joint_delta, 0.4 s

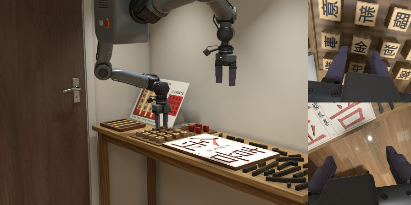R joints -32 107 16 130 -68 0 137, 325 -399 382, 0 0 -100, 0 -100 0, 94. L joints -10 19 -16 94 -54 -71 -5, 297 209 59, 0 0 -100, -98 -22 0, 44. Torso joints 718. Base. Camera -797 -2146 692, 40 90 -19, 91 -41 -2

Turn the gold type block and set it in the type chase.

R501499500500500500499500 L509494490495502497496500 B500500500
